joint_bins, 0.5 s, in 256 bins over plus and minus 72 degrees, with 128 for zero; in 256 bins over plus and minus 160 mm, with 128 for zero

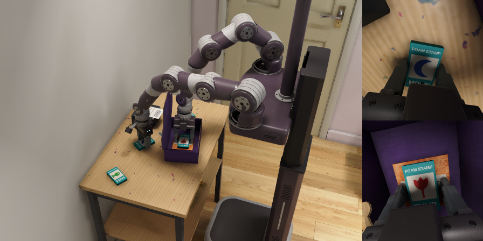R joints -30 51 57 56 42 18 -115, 373 40 33, -6 20 -98, 97 24 -1, 66. L joints -10 96 -12 62 0 33 -113, 555 105 16, 1 0 -100, -84 55 -1, 52. Torso joints 861. Base. Camera -150 1412 1403, 28 -71 -65, -93 -36 -1

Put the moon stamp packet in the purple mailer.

129 107 128 147 120 129 135 180 128 110 129 145 128 128 135 136 128 128 128 128
